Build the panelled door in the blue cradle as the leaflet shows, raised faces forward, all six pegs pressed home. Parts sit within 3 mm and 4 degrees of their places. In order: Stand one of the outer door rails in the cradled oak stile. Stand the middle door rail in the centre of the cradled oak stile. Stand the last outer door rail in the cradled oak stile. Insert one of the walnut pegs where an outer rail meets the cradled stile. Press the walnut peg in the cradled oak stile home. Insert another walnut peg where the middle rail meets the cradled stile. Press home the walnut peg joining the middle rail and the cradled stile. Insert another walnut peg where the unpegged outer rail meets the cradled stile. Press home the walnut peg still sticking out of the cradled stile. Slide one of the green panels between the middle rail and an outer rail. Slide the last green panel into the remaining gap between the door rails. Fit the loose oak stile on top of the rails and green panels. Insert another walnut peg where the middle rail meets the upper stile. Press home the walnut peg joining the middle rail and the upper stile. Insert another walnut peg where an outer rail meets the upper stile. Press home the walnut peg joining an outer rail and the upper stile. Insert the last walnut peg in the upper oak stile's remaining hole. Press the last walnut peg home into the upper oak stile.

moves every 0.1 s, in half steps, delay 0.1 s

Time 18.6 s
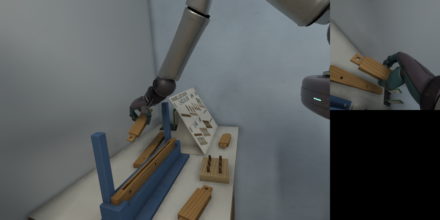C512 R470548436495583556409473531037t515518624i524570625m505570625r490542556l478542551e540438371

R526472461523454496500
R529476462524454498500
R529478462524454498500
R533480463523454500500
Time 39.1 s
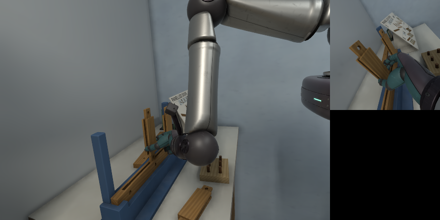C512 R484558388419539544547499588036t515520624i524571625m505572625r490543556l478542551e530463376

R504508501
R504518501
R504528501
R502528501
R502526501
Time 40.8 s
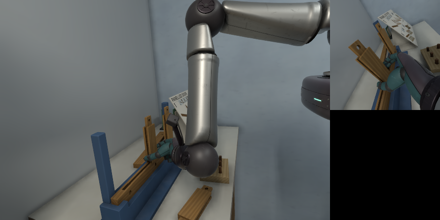C512 R484565388419539544547499588057t515510624i523582625m506582626r490541561l478540556e528469375

Rr500500502l500500502
Rr500500502
Rr500500502l501499502
Rr500500502
Rr500500502l500500501
R507496498t500498500i500502500m500502499
R525490490500498500500
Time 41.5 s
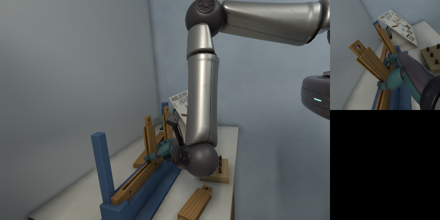C512 R484565388419539544547499588056t515511624i523582625m506582626r490540566l479539559e528469375

R545482478501494498500t500498500i500503500m500503500
R553484473504484491500
R549492472506472485500t500498500
R542502475506462479500m500501500
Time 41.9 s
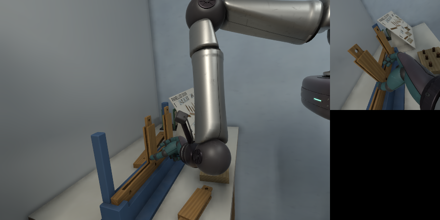C512 R490563385418540540542497590060t515509624i523585625m506585625r490540566l478539560e528467374

R535508475507456477500i500501500
R533510474505454474500
R530508473507454475500
R530510473505456474500
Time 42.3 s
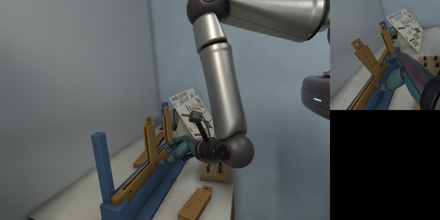C512 R495565379416551520516489598063t515508624i523586625m506586625r490540566l478539560e529463371

R528510472505456474500
R525510473505456474500
R525508473505456474500
R525508473507456475500
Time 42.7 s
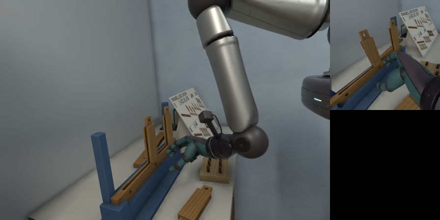C512 R499567374422562502491485598063t515508624i523586625m506586625r490540566l478539560e530459370

R524508471505456474500
R524508471505456474500
R523506468505456474500
R523506468505456474500
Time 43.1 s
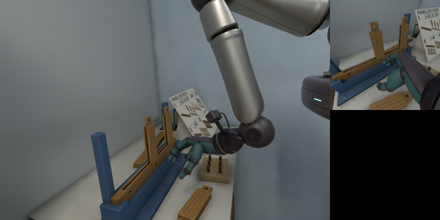C512 R502569369431571489469485594063t515508624i523586625m506586625r490540566l478539560e531456369

R521506467506456472500
R521506467506456472500
R520504469508456473500
R521504467508458473500
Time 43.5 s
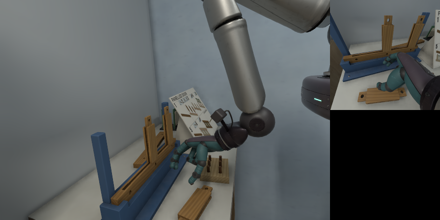C512 R506570363446581476446488583063t515508624i523586625m506586625r490540566l478539560e533450368

R518504468508458473500
R517504468507458471500
R514508469506460472500
R508530473506468479500
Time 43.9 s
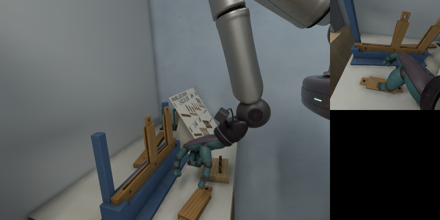C512 R509572357468590469425496566063t515508624i523586625m506586625r490540566l478539560e537442366

R502552477503478486500
R499550485
hold
R501512498
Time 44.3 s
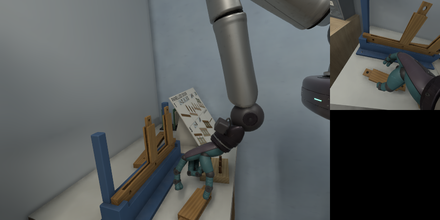C512 R510579354477592468419500558063t515508624i523586625m506586625r490540566l478539560e535447366

R502502501500500500500
R502500501
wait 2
R502516501
R504534501
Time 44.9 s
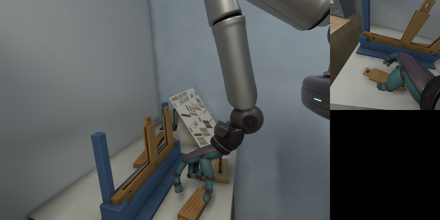C512 R510579354477592468419500558063t515508624i523586625m506586625r490540566l478539560e534447365

R504546501
R504546501
R502542501
R502538501t500506500i500495500m500495500
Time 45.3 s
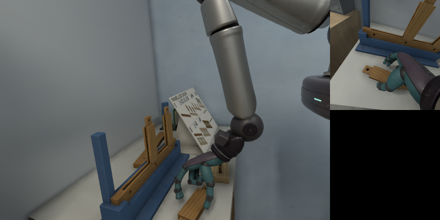C512 R510586354477592468419500558063t515508624i523586625m506586625r490540566l478539560e531455366

R502528501
R502516501i500495500m500495500
Rt500504500i500495500m500495500
Rt500504500i500495500m500495500
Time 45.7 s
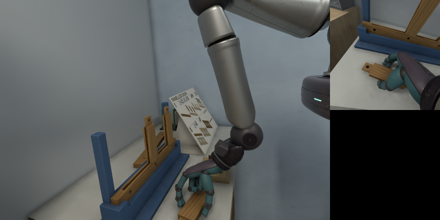C512 R510590354477592468419500558053t515513624i523581625m506581625r490540566l478539560e529459366

Rt500504500i500495500m500495500
Rt500504500i500495500m500495500
Rt500504500i500495500m500495500
Rt500499500i500501500m500495500
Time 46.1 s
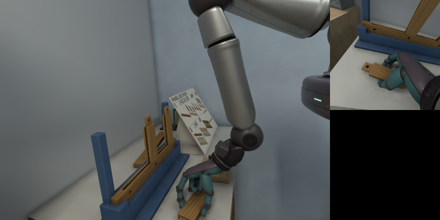C512 R510590354477592468419500558043t515517624i523575625m507576625r490540566l478539560e529459366

Rt501507499i500497499m499497499
Rt502524495i499489498m499490497r500500498l501500498
Rt504539488i498481496m499483494r500500497
Rt504540486i498479495m499481493l501501497
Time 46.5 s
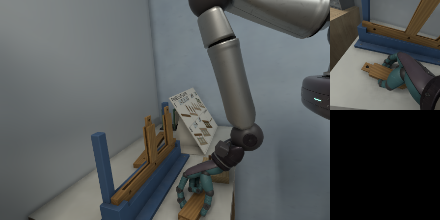C512 R510590354477592468419500558040t515519624i524574625m506574625r490540566l479539559e529459366

Rt503537487m499480493r500500497
Rt502529492i499483496m500484495r500500497l501500498
Rt502528492m500485495r500500497l500500498
Rr500500497l500500498
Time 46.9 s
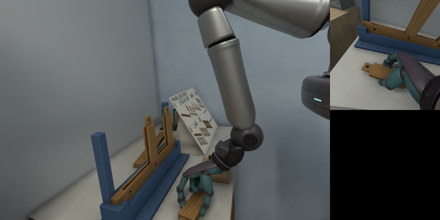C512 R510591354477592468419500558038t515520624i524573625m507573625r491540561l479540555e529459366

Rl500500498
Rr500501497l500501498
R502496501
R502476501
R500452500504498500500t503529491r499501499l500501498
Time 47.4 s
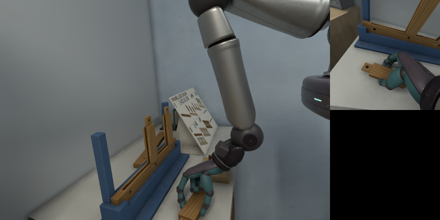C512 R510591354477592468419500558038t515520624i524573625m507573625r491541558l479541553e529459366

R496434500512488502500
R487430499521478506500
R481436499527470508500t504533489i497482495m499483494r500501499
R475444499531466509500t504537487i497480494m499481493
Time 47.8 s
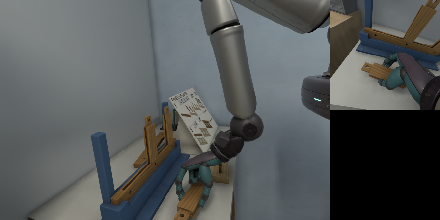C512 R509583354478593471416497555038t515520624i524573625m507573625r490542557l478542551e532451364

R473448498532466510500t505540484i497477493m499479492r500501499
R473450498534464513500
R471452498536464513500
R471454498536464513500e519470450
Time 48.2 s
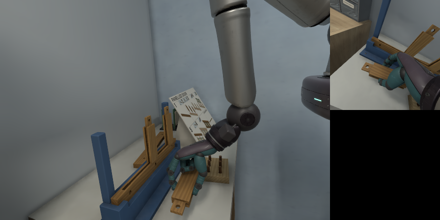C512 R505574354477596484408484537037t515521624i523573625m507573625r490543556l478542551e536443357

R471456498536466512500
R472456496534466511500
R471458498534466511500
R471458498534466513500
